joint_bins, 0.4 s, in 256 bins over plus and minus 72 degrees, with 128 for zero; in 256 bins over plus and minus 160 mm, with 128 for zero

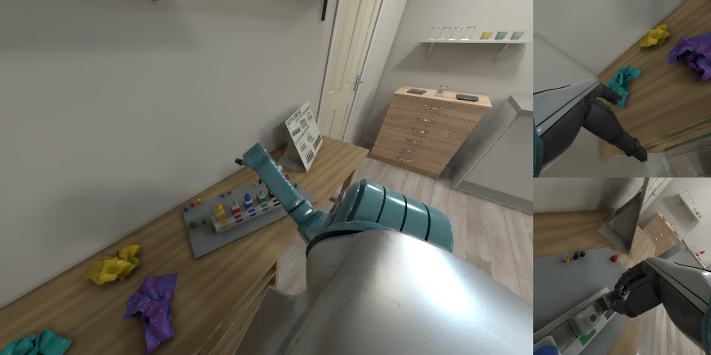R joints 17 30 22 105 -13 -114 65, 372 -573 890, 0 0 -100, -15 -99 0, 19, tips 15 31 124, 23 65 125, 6 64 125. L joints 12 9 -17 144 0 -114 19, 374 179 914, -6 0 -100, -100 0 6, 96, tips 15 12 123, 21 -106 124, 4 -106 125. Torso joints 302. Base. Head -60 38. Camera 113 -75 1370, 39 -68 -61, -87 -50 0

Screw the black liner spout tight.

110 132 139 141 155 149 98 67 129 124 128 128 132 128 128 132 128 128 128 128 128 128 128 128 255 128 128 128 128 128 128 128 128 128 128 128 128 128 128 128
